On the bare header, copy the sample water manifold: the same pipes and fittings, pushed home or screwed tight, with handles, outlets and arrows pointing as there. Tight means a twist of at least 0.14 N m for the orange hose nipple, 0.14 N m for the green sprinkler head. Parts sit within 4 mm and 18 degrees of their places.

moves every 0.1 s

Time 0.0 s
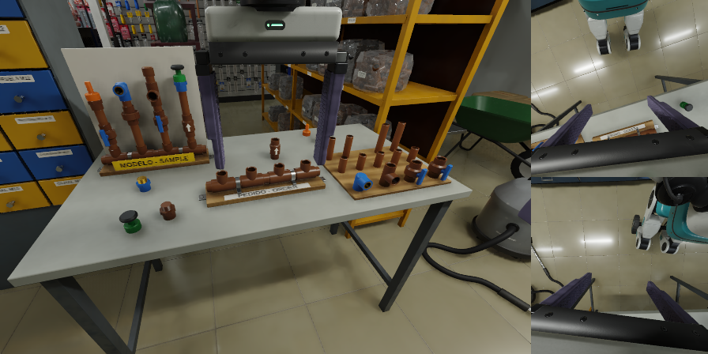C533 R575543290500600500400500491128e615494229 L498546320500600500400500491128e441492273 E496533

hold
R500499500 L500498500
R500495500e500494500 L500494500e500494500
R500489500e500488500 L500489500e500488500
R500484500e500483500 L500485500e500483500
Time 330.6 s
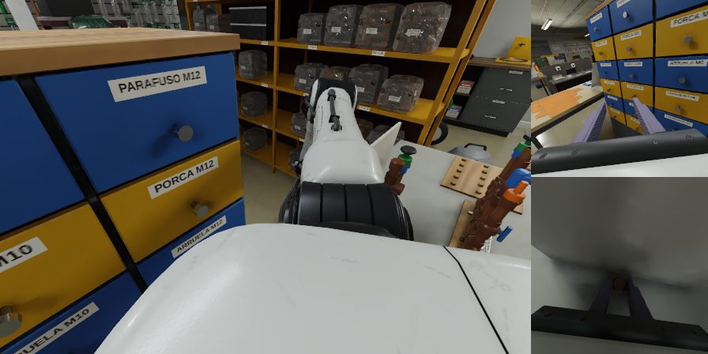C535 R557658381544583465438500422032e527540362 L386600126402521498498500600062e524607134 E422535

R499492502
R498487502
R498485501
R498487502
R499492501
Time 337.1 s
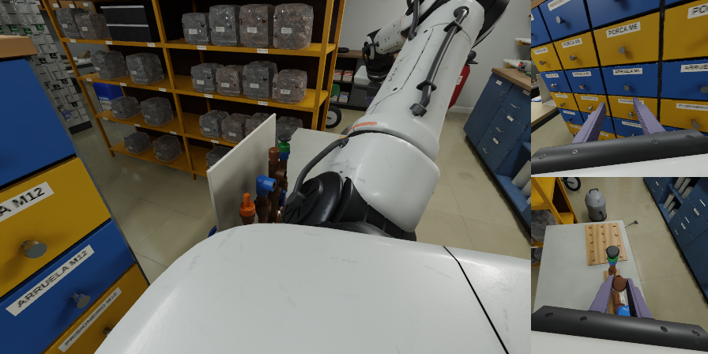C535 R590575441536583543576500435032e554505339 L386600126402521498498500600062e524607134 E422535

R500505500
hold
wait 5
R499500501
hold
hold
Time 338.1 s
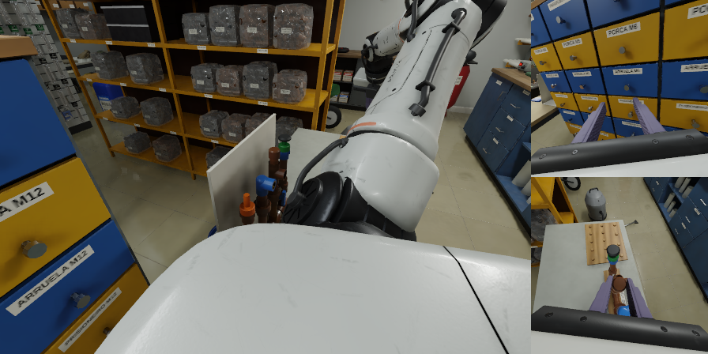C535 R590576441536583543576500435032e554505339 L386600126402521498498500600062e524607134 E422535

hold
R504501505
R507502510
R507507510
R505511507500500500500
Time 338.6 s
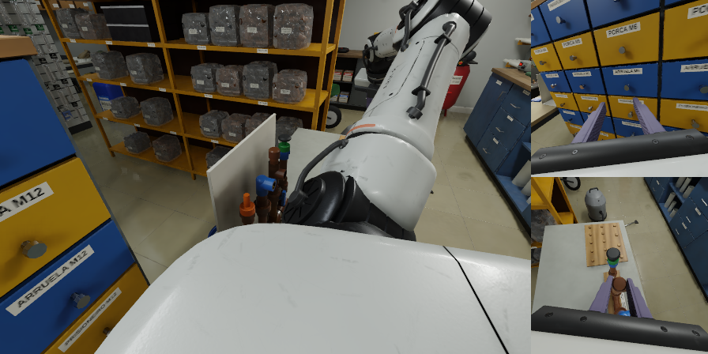C535 R592577444536583543576500435032e554510342 L386599126402521498498500600062e524607134 E422535

R502512504
R501513501
R500514499
R499512500
R500507500
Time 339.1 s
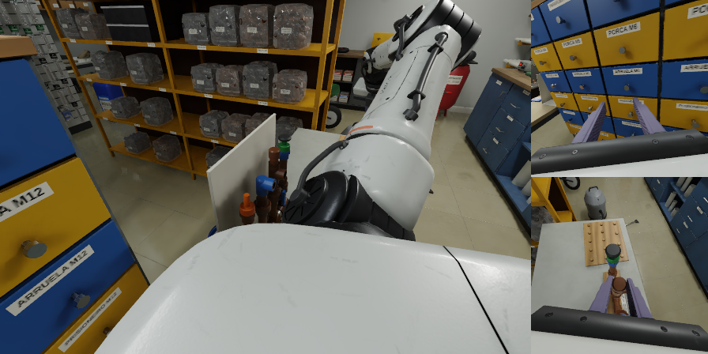C535 R593583445536582543576500435032e554513344 L386600126402521498498500600062e524607134 E422535

hold
hold
R499503501499500501510
R499500500499500501522
hold
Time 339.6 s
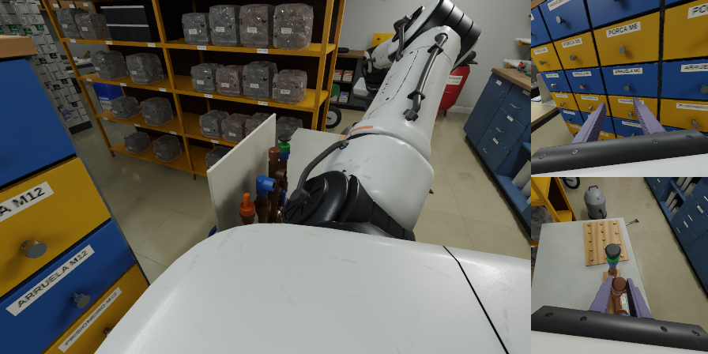C535 R593583445536583543576501435032e554513344 L386600126402521498498500600062e524607134 E422535

hold
hold
hold
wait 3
R500494500
R500486500
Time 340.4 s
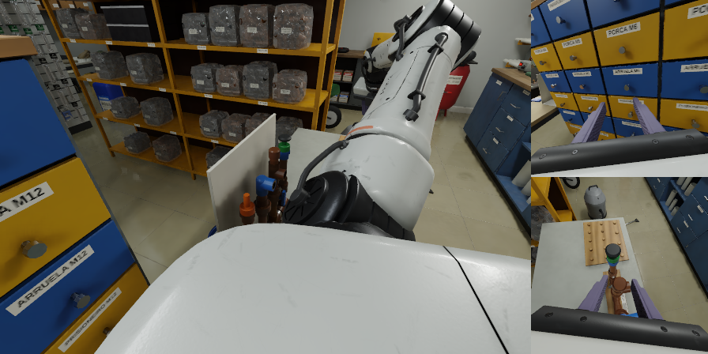C535 R592582445536583543576501435054e554513344 L386599126402521498498500600062e524607134 E422535

R499476499501500498500
R497470497502499497500
R494472493503500497500
R492478489503500498500
R492487490502500499500
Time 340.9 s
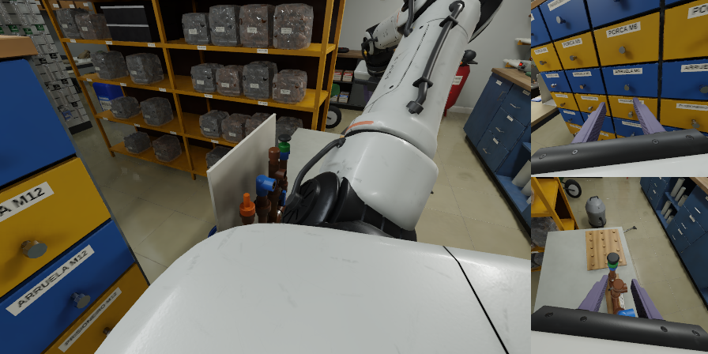C535 R590569442539580546576500435054e552502338 L386600126402521498498500600062e524607134 E422535

R495495493501500499500
R497499497
hold
hold
hold
hold
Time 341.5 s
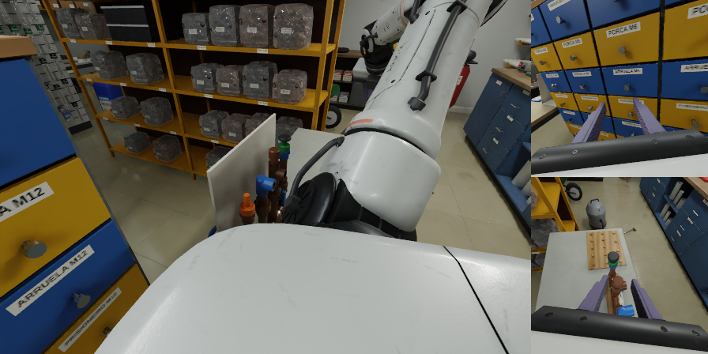C535 R589567440540579547576500435054e551499336 L386600126402521498498500600062e524607134 E422535

B493500498
B480500494
B465500490
B454501487
R502500499 B446501485
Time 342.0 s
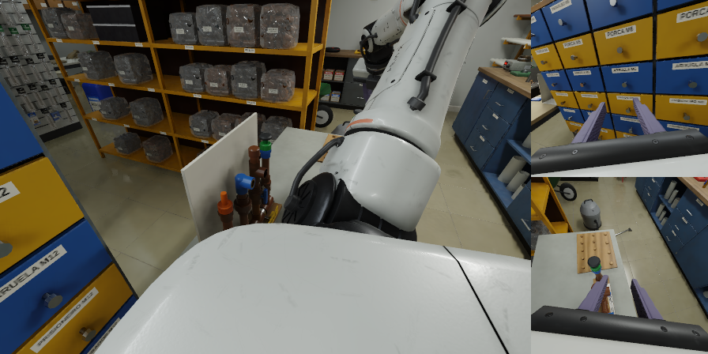C535 R589567440540579547576500435054e551499336 L386600126402521498498500600062e524607134 E422535

B442501484
B442501484
B446501484
B453500486
B463500489
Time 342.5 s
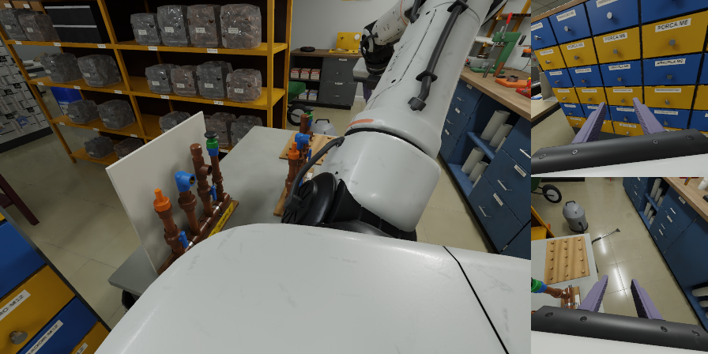C535 R589567440540579547576500435054e551499336 L386599126402520498498500600062e524607134 E422535

B475500493
B489500497
hold
hold
hold
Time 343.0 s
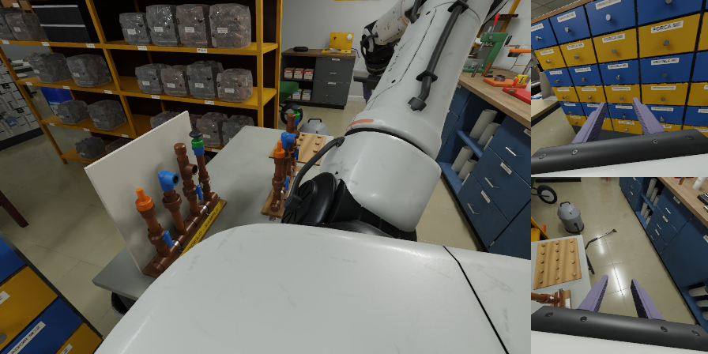C535 R589567440540579547576500435054e552499335 L387600126402521498498500600062e525607134 E422535

hold
hold
hold
hold
hold
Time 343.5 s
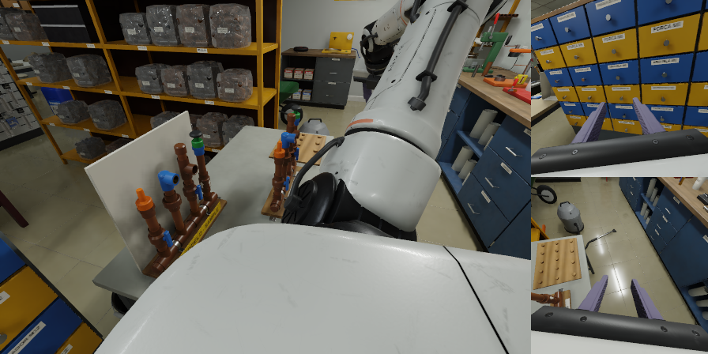C535 R589567440540579547576500435054e551499336 L386600126402521498498500600062e524607134 E422535

hold
hold
hold
hold
hold
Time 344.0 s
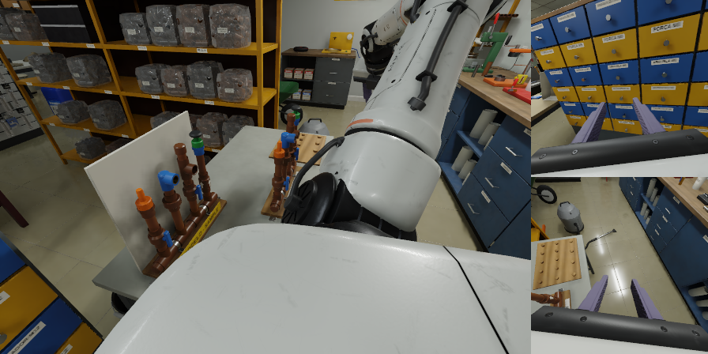C535 R589567440540579547576500435054e551499336 L386600126402521498498500600062e524607134 E422535

done
